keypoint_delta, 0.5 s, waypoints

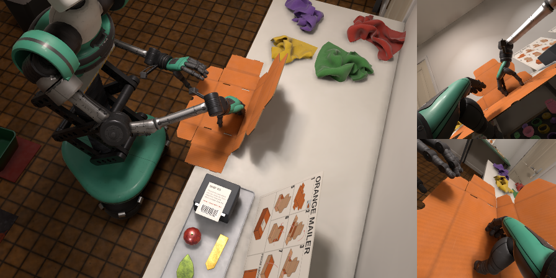R 73 1256 896, 1 100 -1, 61 0 79, 70, tips 15 4 124, 21 92 125, 4 87 124, -13 89 122, -27 91 109. L -46 1243 1050, 74 50 -46, -43 87 26, 96, tips 15 13 123, 21 -106 124, 4 -106 125, -12 -107 122, -28 -104 102. Base. Camera 2073, 0 84 54, 100 0 0

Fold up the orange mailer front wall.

R498518499507499512485501484t501512500i500491500m500499501r500500500l500500501 L530515490500500500500500500t500500500i500500500m500500500l500500500 B500500500
